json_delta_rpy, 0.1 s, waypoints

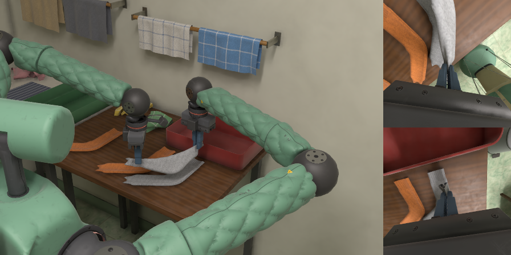R 754 -1 110, 0 1 -100, 0 -100 -1, 4. L 562 104 110, 0 0 -100, -83 -56 0, 4. Camera -357 -710 903, 73 48 -48, 56 -83 2

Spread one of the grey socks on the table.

{"right": {"position": {"x": 0.1, "y": -6.0, "z": -2.0}, "rotation": {"roll": -0.4, "pitch": 0.0, "yaw": 0.0}, "grip": 0.04}, "left": {"position": {"x": -0.2, "y": -6.1, "z": -1.4}, "rotation": {"roll": -0.3, "pitch": -0.2, "yaw": 0.6}}}
